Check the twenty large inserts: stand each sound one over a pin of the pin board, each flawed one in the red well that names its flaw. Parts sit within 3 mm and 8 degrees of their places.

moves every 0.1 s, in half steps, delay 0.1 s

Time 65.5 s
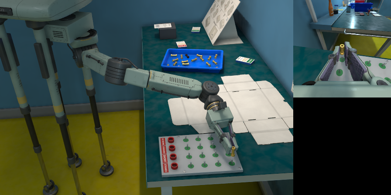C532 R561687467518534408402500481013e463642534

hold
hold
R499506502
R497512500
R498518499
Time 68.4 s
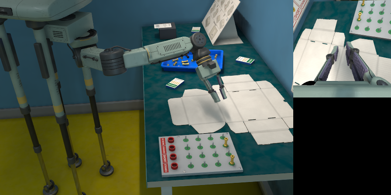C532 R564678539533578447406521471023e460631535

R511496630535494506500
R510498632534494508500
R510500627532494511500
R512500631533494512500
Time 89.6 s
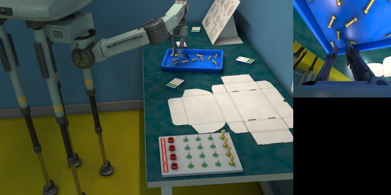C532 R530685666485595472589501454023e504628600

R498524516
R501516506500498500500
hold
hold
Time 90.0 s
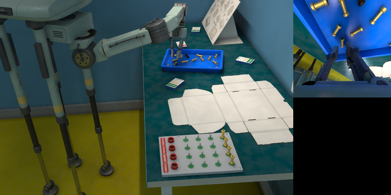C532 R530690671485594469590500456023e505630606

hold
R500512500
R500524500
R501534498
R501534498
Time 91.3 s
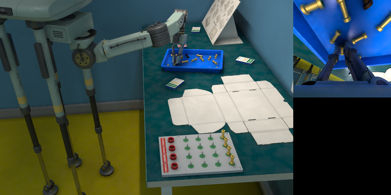C532 R530699671485594469590500456014e506635606

R500482500500500500504
R499464494501502498500
R502450474506504499500
R506444448511508498500
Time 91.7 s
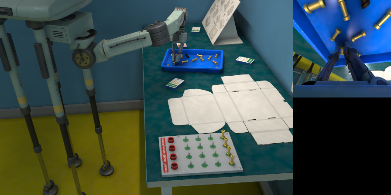C532 R530695671485594470590500456013e506633605

R511442418518512499500
R513450395522514497500
R514460381525516496500
R513466375525516496500
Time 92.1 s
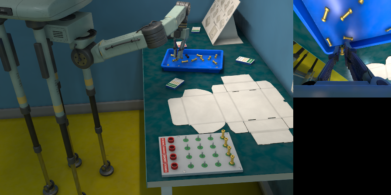C532 R532684655486597483586504449013e500627584

R512472372525518493500
R511478374524518491500
R511482374523518489500
R512484372523516489500
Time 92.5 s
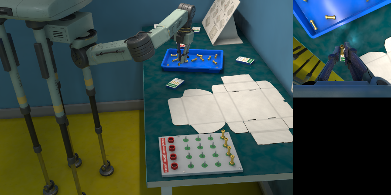C532 R534677628491599503579510440013e484629555

R512486372524516488500
R512488372524518485500
R511490371522518484500
R509492370520518483500
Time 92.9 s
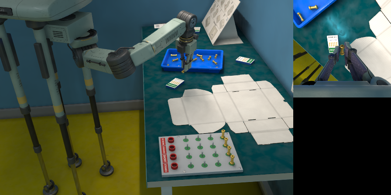C532 R537674600502598522572514432013e465636536

R511496371519518481500
R510496373517518480500
R509496370518518479500
R508498374517518477500
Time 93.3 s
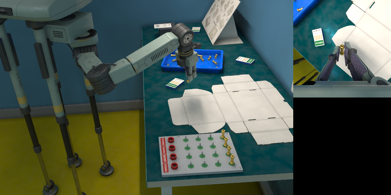C532 R539673573519592535565515425013e446646526

R510502373515520476500
R508502372514520478500
R508502374512518477500
R508504374512520474500
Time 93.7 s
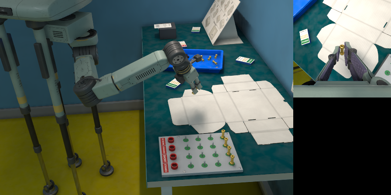C532 R541673546538583541557515419013e434656522

R507508373510520473500
R507508373509520472500
R508508374507522473500
R510510376505522474500
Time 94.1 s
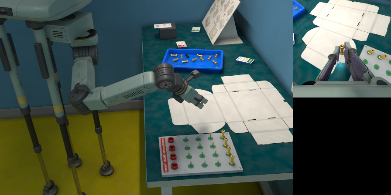C532 R542674519559570541548511413013e427665522

R508514374503522472500
R509516377503522472500
R508518379503522472500
R508520384500520473500
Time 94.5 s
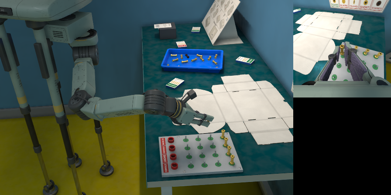C532 R543677492577555533536507407013e427671523

R509524394499520474500
R509526410498518479500
R508528432497514483500
R506530448500510487500
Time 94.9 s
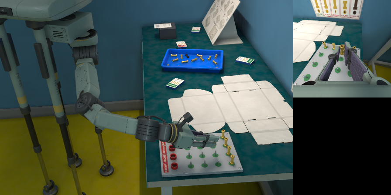C532 R544682470589540523524502403013e433674524

R506528472500506493500
R504524488500504497500
R504514498
hold
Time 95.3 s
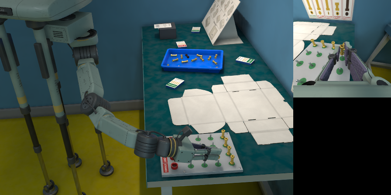C532 R545688462592534518519500402013e438676525

hold
hold
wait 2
R500504500
R502508501
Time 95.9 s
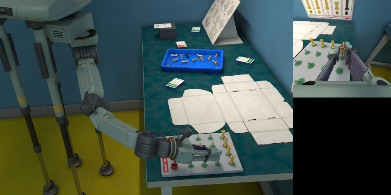C532 R545689462592534518519500402013e438676526

R502514501
R502516501
R500520500
R499524502
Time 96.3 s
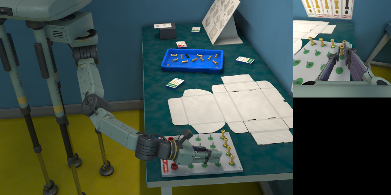C532 R546691462592534517518500402013e438677526

R499520502
R500514500500500500510
R500508500500498500509
hold
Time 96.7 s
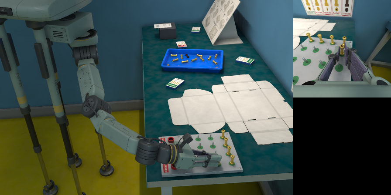C532 R546695462592534517518500402014e438679526

hold
R499496502
R494482501
R488468503500500503500
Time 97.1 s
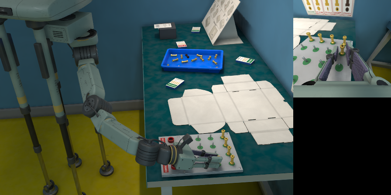C532 R546695463592534518519500402023e439679526

R487454525504498508500
R490452554509492512500
R494456582513488520500
R495462604517486525500
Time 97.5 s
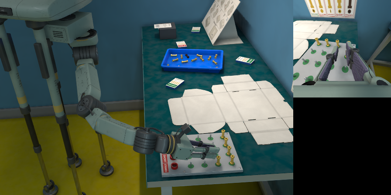C532 R543687468590538521521504402023e432678525

R498466618517484527500
R498472623516484529500
R500480624515486531500
R500482624513486532500
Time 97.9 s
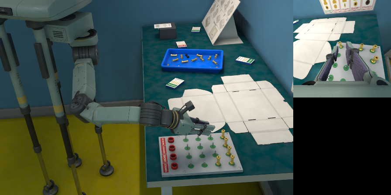C532 R543679492579551534528520406023e426674523

R500484627511486533500
R500486627508486533500e520470497
R500490627508488533500
R502490626505488534500
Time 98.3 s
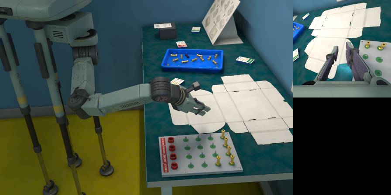C532 R543676518562565545530533411023e427668522

R504490630504488535500
R503492627502490534500
R504494630499490532500
R504496630496490532500
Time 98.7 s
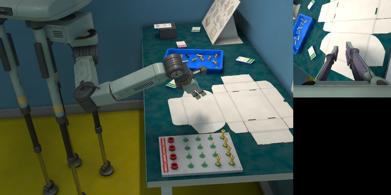C532 R543674545541576550527543414023e435660523

R502496628495492531500
R502498628493494530500
R502498631491494528500
R504500630489494529500
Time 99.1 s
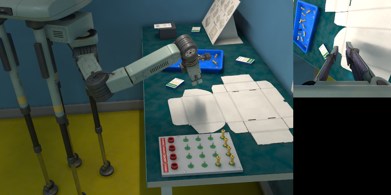C532 R544674573520585549522545413023e448650526

R503502627487494528500
R502504628485494526500
R502506631484496525500
R504506630482496524500
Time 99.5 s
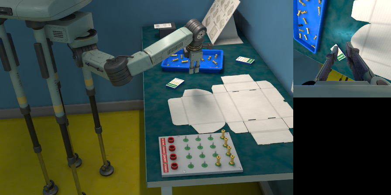C532 R544674600499592540517540410023e467640536

R502508631480496520500
R502510628479496519500
R502512628477496518500
R502516628478496516500
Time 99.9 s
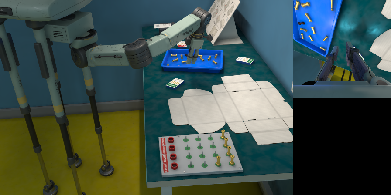C532 R545676628482595526513528405023e487632556

R502520628478496513500
R502524621476496512500
R502526608477498508500
R500530594481498506500
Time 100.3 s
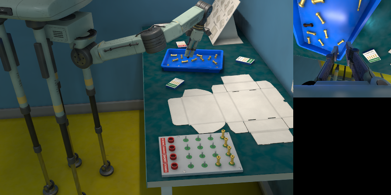C532 R546680655470595508514513402023e501630585

R500534574485498504500
R501536553489498502500
R501532533494498501500
R501526516497500500500
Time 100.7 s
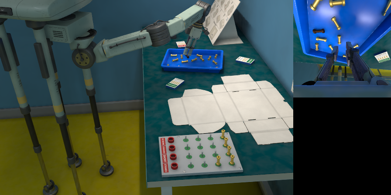C532 R546687671466594496515501401023e506634606

R500516503
hold
hold
hold
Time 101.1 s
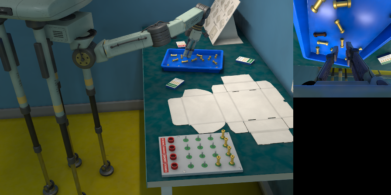C532 R546690673466594495515500401023e507635609

R500512500
R500524500500498500500
R500534500
R500536500
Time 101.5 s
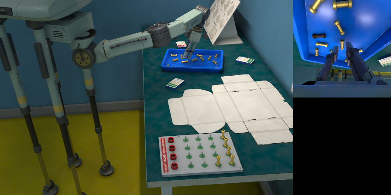C532 R546694673466594494516500401023e507637608

R500528500
R500518500500500500486
R500508500
hold
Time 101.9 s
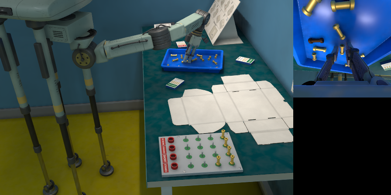C532 R546699673466594494516500401021e507639608

hold
hold
hold
R500498500
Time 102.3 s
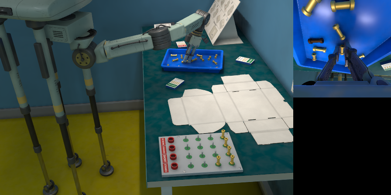C532 R546699673466594494516500401014e507639608

R501482498500502500504
R500464493500502497500
R500448473498506493500
R499442447498510489500
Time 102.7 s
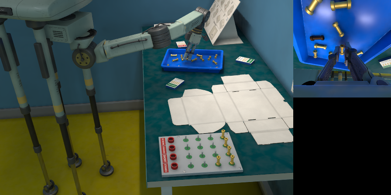C532 R546694672468594495515499401013e507637607

R501444418497516483500
R501448394494522478500
R501458381492526477500
R500466376492528474500
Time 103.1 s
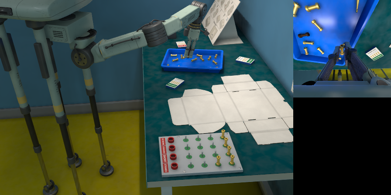C532 R546683654481598495502495400013e502627590

R498474374492528474500e440470393
R499478377489526474500e443492403
R501482374488526476500e442500410
R500484376486526475500e443508418
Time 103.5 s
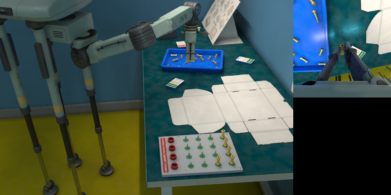C532 R546677627499600491480491402013e489620567

R500486376486528475500e438500426
R501490374486528475500e432490434
R502490372485528474500e435504437
R502492377483526475500e440514443
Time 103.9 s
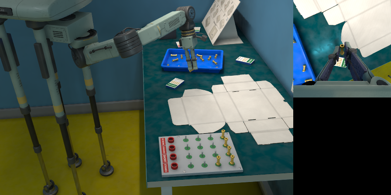C532 R546674600515597480459487410013e475620550

R502496377483526475500e438508452
R502496377482526477500e437496461
R502498377481528476500e441496466
R503500375481528476500e449514465
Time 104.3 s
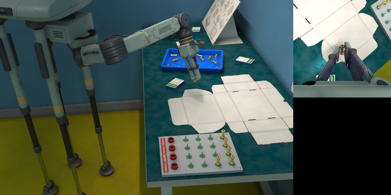C532 R546673574526590464439486422013e461621539

R502502377479526477500e456530465
R503504375479526477500e459524472
R504504374479526477500e463512480
R504504374477526478500e466506485
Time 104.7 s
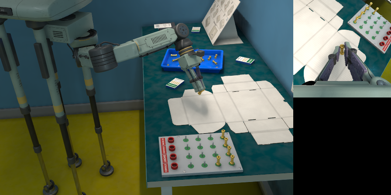C532 R546674547532578446423488437013e451625533

R504508376475526479500
R504510374475526479500
R504512376477524481500
R504514376477524481500
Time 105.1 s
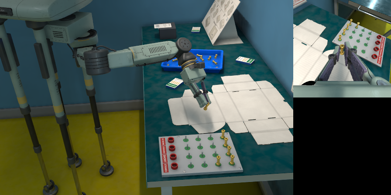C532 R547675521530563429411491454013e446627530

R506520375474524481500
R506522380475522484500e516518499
R506524395476520485500e520516503
R506524408480518487500
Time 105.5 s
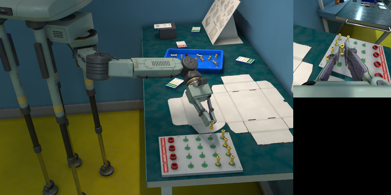C532 R548679495524546414404496471013e446632529

R505530429484514491500
R503532445488510493500
R504532468
R502528487497502498500
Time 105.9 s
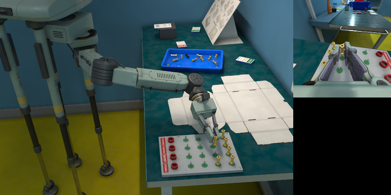C532 R549686480518535408402500481013e451638529

R501516498
hold
hold
R502504501
R500510500
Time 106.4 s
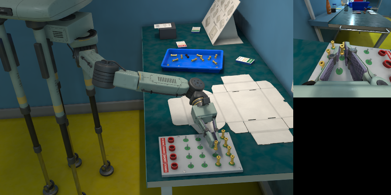C532 R549688480518534408402500481013e452641529

R500514500
R500518500
R500522500
R500526500
